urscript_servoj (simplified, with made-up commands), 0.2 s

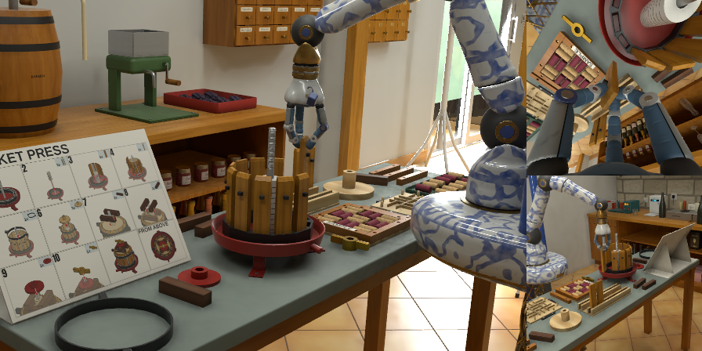R joints -18 19 7 100 -3 61 12, 468 178 229, 1 -1 -100, 97 25 1, 6, tips 0 -20 146, 6 4 145, -6 4 145. Torso joints 520. Base. Camera -416 1544 572, 57 -78 -25, -80 -59 4
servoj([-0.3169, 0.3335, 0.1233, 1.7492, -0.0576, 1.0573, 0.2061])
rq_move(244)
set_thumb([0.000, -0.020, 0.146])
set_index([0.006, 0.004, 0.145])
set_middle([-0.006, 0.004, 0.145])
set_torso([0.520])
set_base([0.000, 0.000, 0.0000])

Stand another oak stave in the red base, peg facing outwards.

servoj([-0.4038, 0.2862, 0.1784, 1.7980, -0.0557, 1.0626, 0.2595])
rq_move(255)
set_thumb([0.000, -0.009, 0.141])
set_index([-0.006, -0.003, 0.137])
set_middle([0.006, -0.004, 0.138])
